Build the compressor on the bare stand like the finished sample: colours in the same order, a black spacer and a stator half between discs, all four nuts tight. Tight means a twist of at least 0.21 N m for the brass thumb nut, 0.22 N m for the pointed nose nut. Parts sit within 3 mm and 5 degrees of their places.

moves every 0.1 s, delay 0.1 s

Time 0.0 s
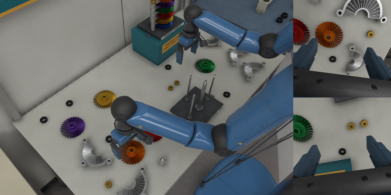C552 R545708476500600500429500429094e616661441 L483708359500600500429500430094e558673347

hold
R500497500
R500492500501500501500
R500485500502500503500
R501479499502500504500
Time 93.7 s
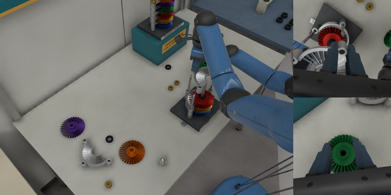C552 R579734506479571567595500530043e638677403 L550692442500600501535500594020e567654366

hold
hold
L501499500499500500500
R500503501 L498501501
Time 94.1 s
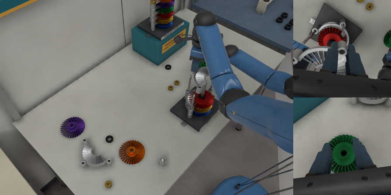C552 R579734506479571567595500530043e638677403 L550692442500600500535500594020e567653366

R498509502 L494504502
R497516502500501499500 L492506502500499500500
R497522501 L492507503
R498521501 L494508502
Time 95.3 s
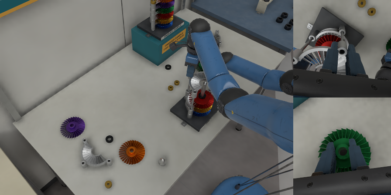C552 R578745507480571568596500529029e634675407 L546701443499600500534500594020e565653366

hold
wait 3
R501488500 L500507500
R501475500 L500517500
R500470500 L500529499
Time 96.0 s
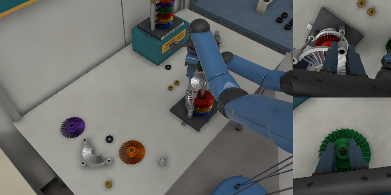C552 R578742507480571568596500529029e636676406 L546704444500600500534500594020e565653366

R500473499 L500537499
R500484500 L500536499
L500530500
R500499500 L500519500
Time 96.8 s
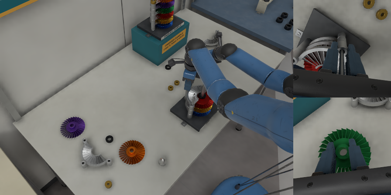C552 R578733507479571567596500530029e637677404 L546723443500600501534500594024e565653366

hold
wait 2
R500499499
hold
hold
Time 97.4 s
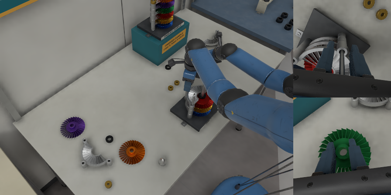C552 R578733507479571567595500530029e637677404 L546723443500600501534500594033e565653366

hold
R501494494 L497494501499500500519
R502487486500499500500 L492489502
R504477475500497500500 L483485499501500502500
R505467465501496500500 L474484493502500504500
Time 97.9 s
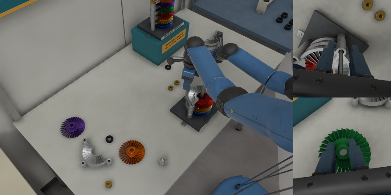C552 R578729503478571567595500531029e640679398 L543720444499600500534500594035e563652366

R505461458501495500500 L463491484503500507500
R505459455500495500500 L455500476504500509500
R505458454500495500500 L450508470504501511500
R506458455500494500500 L448512468505501513500
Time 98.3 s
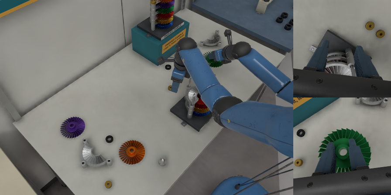C552 R581712484473571566593500538029e650682385 L526718436488599505534499594052e560661356

R506458455500494500500 L448514467505501513500
R505459454500494500500 L448514467505501513500
R502463453500494500500 L448513467505501513500
R498469452500492500500 L448513466505501514500
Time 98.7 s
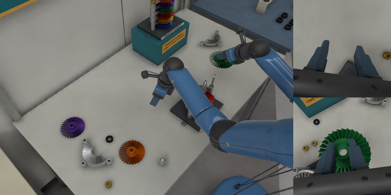C552 R583693463467570563589500546029e659682376 L502724421469594513536499593052e558669342

R490482450499489500500 L447513466505501514500
R482495449499486500500 L447513467505501513500
R477504450500484500500 L447513467505500513500
R476508454500485500500 L449512467505500513500
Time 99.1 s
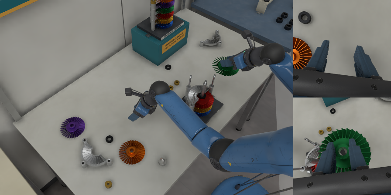C552 R578687441457571556579499561029e668681374 L478730406451585520538499593052e556673331

R481508465500488500500 L452511469505501513500
R488506478499492501500 L458510472505501512500
R494503489499496501500 L469507480503500509500
L480504488502500505500
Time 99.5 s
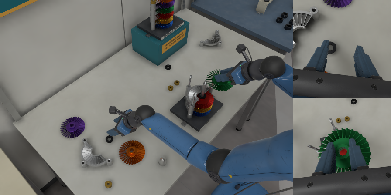C552 R571690428449571549569500573029e671680375 L459734393437573526539500592052e553674325

L491501495
L498501498500500501500
L500500500
hold
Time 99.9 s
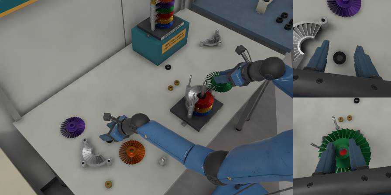C552 R571690428448571548568500573029e671680375 L455735391435571527539500592052e553674325

R499499500 L501501500
R494499502 L501507500
R487500505 L501514500
R479501508 L500521501501500500500
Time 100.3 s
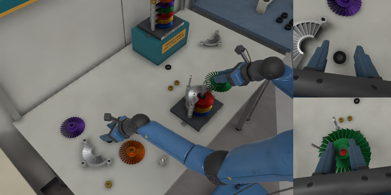C552 R569690428448570548568500573029e668681376 L455737391435571527539500592052e552674326

R474501509 L501526501
R478502508 L500520500
R487504505 L501511500500500500460
R495509501500500500500 L501504499500500500460
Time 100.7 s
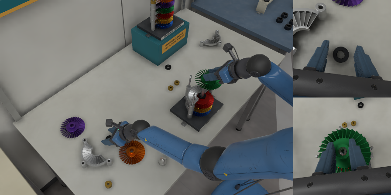C552 R559691432448571548568500573029e658682379 L455747391435571528539499592052e549672328

R500513499 L501501499500500501460
R501515499
R501516500 L500500500500500500460
R500513500 L500500500500500500469
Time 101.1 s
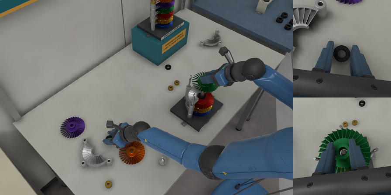C552 R559698432448571548568500573029e661682378 L455748391434570528539500592031e549672328

R500508500
R500503499 L500500500
hold
R500500500
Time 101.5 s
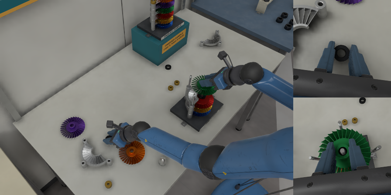C552 R559701432448571548568500573029e661681378 L455748391434570527539500592030e549672328

hold
R500501500 L500497500
R500510500 L500486500
R500520500 L500475500
R500529500 L500470500500501499500
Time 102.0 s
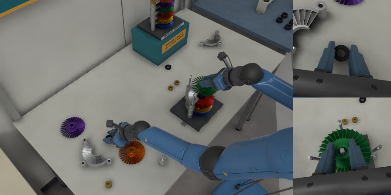C552 R559704432449571548568500573029e662681378 L455744391434570528539500592030e551673326

R500534500 L500471500
R500525500 L499482500
R500513499500500500514
R500505499500500500513
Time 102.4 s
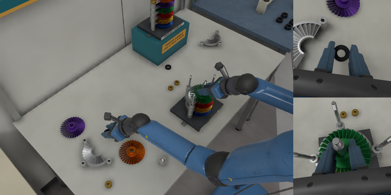C552 R559716432448571548568500573029e664681377 L455734391436571528539499592030e553674325

R500501500
hold
hold
hold
hold
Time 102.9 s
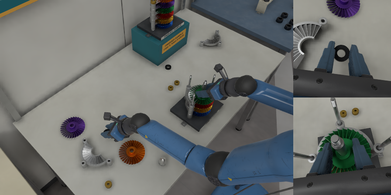C552 R558717432448571548568500573042e664681377 L455734391435571528539499592030e553674325

hold
R504494496 L500495500
R509488492 L500491500
R514478487 L501488500
R517467484 L501486499
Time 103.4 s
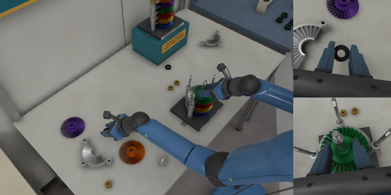C552 R562711429448571548568500573042e668681376 L455731391435571528539499592030e554675324

R515459487 L501487500
R510456491 L500490500
R504465495 L500495500
R500476499
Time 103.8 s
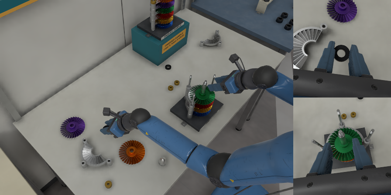C552 R567694424448571548568500573042e670680377 L455726391435571528539499592030e554675324

R499488501
hold
R501499500
hold
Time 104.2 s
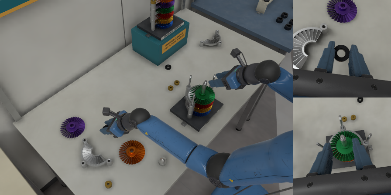C552 R567691424448571548568500573042e668681377 L455727391435571528539499592030e554675324

hold
B501494500
B503483500
B506472500
